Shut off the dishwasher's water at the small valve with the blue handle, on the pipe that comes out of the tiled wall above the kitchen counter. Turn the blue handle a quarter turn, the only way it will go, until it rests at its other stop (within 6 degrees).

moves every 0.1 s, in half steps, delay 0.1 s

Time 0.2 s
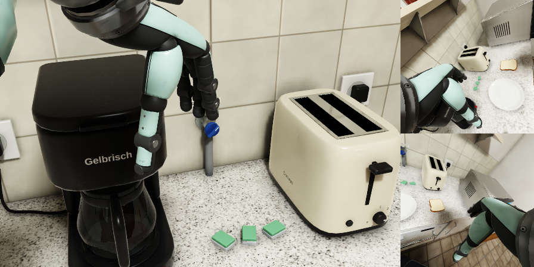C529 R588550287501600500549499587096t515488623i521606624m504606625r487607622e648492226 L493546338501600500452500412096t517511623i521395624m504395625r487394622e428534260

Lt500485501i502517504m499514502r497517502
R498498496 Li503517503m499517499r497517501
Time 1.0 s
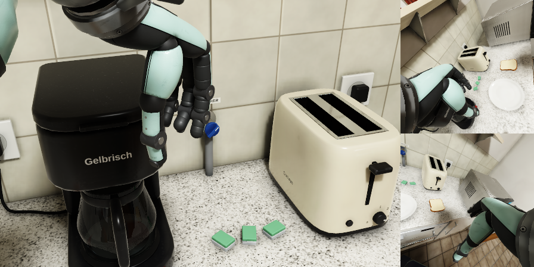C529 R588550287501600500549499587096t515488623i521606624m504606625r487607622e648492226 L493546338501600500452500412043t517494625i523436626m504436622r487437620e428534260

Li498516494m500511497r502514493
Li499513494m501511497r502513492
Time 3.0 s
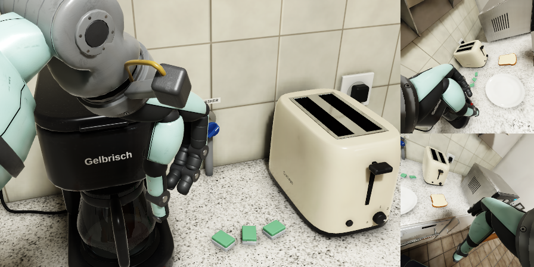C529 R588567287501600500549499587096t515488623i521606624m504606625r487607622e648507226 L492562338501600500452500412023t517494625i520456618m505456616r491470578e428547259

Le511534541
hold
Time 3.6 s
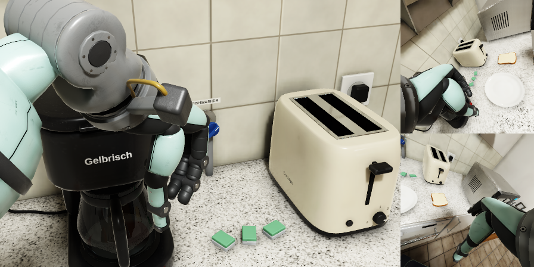C529 R588569287501600501549499587096t515488623i521606624m504606625r487607622e648511226 L492564337501600500452500412023t517494625i520456618m505456616r491469578e428552260

L502512504517504503500
L506522510531508506500
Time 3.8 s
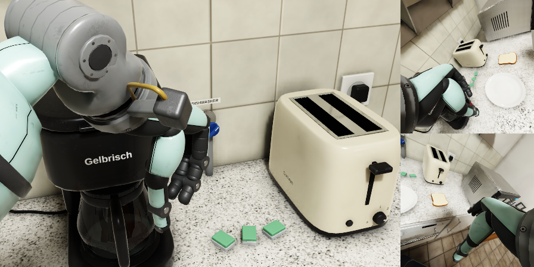C529 R588569287501600500549499587096t515488623i521606624m504606625r487607622e648511226 L493565338501600502451502413023t517494625i520456618m505456616r491469578e428552259

L509534517543512509500
L511542525551516511500
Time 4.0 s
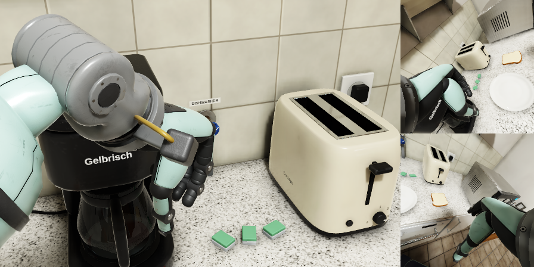C529 R588569287501600500549499587096t515488623i521606624m504606625r487607622e648511226 L494568341498599516448512415023t517494625i520456618m505456616r491469578e427552256

L513544530552518514500
L513544533550518517500
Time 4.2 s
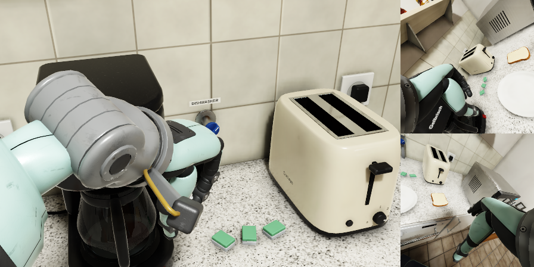C529 R588569287501600500549499587096t515488623i521606624m504606625r487607622e648511226 L495572345495594535442526422023t517494625i520456618m505456616r491469578e426552250

L514542536543516518500
L512540535537514519500
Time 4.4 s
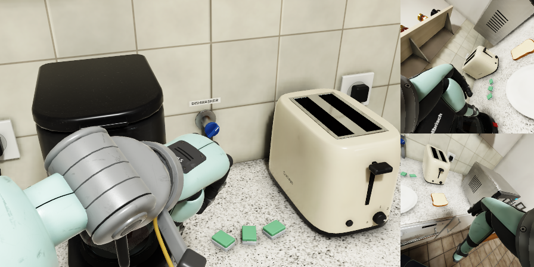C529 R588569287501600500549499587096t515488623i521606624m504606625r487607622e648511226 L496577349491586551436534432023t517494625i520456618m505456616r491469578e425552248

L512536535535512520500
L511534536535510520500
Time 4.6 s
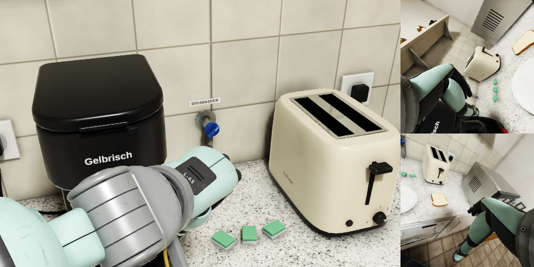C529 R588569287501600500549499587096t515488623i521606624m504606625r487607622e648511226 L498581354488577562430538439023t517494625i520456618m505456616r491469578e425553249

L510534543533508523500
L511536550531506530500
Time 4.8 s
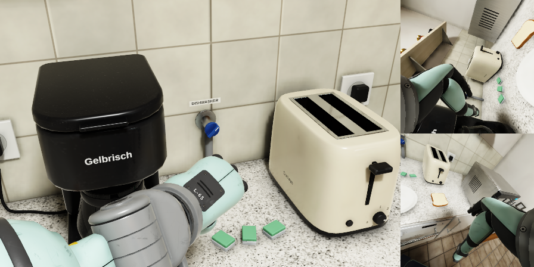C529 R588569287501600500549499587096t515488623i521606624m504606625r487607622e648511226 L499584359485568571425540447023t517494625i520456618m505456616r491469578e425556252

L514540561532504537500
L515544571532504541500
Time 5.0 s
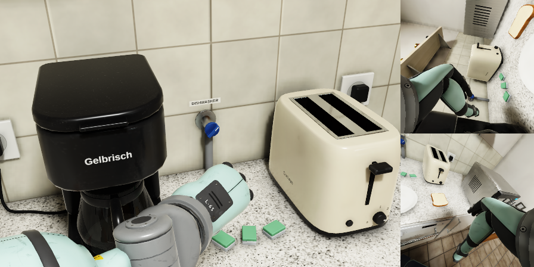C529 R588569287501600501549499587096t515488623i521606624m504606625r487607622e648511226 L501588365479558579420536452023t517494625i520456618m505456616r491469578e426559258

L516546581530500547500
L518544586528496553500
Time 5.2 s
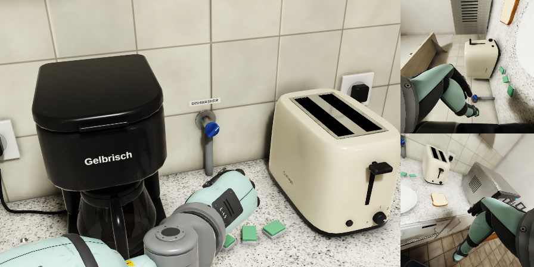C529 R588569287501600501549499587096t515488623i521606624m504606625r487607622e648511226 L502592374472545585414528457023t517494625i520456618m505456616r491469578e429563266

L517544591526492556500
L515540591520490558500
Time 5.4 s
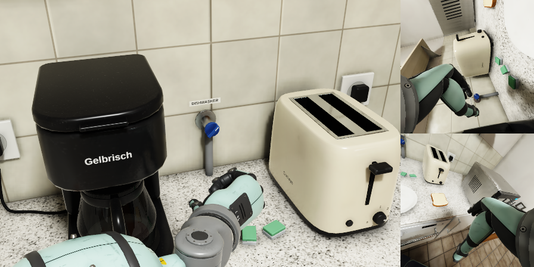C529 R588569287501600501549499587096t515488623i521606624m504606625r487607622e648511226 L504596384463530588411515457023t517494625i520456618m505456616r491469578e433568276

L515536591515490559500
L511530589509488561500e588552592
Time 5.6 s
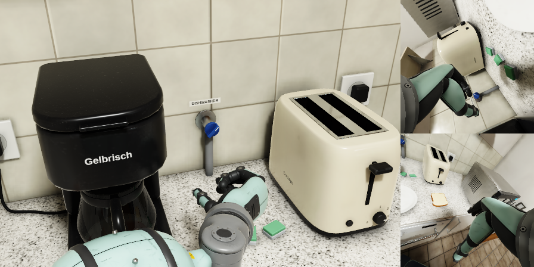C529 R588569287501600501549499587096t515488623i521606624m504606625r487607622e648511226 L506600394454515588411499454023t517494625i520456618m505456616r491469578e439574286

L509528588504488562500
L509522586502490561500
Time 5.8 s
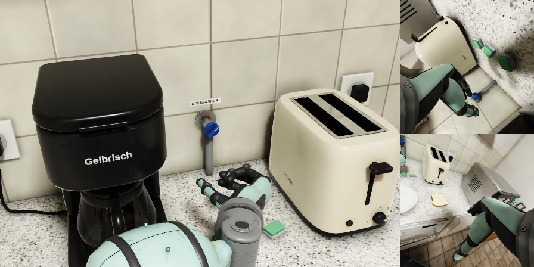C529 R588569287501600501549499587096t515488623i521606624m504606625r487607622e648511226 L507604404448502585416480449023t517494625i520456618m505456616r491469578e447579294

L504520581498494559500
L503516575495496557500
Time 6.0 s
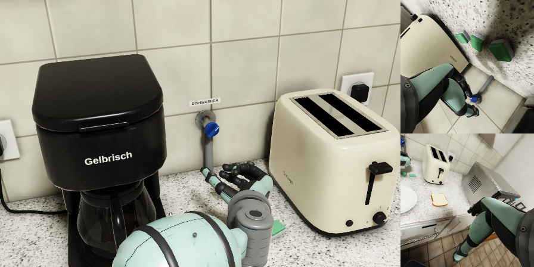C529 R588569287501600501549499587096t515488623i521606624m504606625r487607622e648511226 L508606413446490584424462447023t517494625i520456618m505456616r491469578e455582301

L501510563492498551500
L499508550492500542500
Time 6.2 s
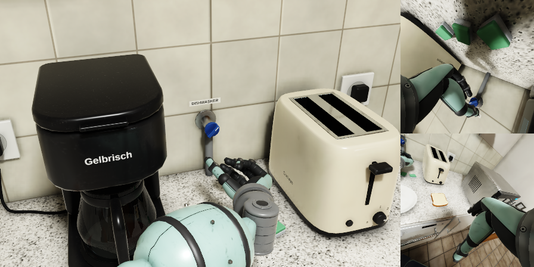C529 R588569287501600501549499587096t515488623i521606624m504606625r487607622e648511226 L509608421448481583434446447023t517494625i520456618m505456616r491469578e462584306

L496504535495500529500
L498502520495500518500
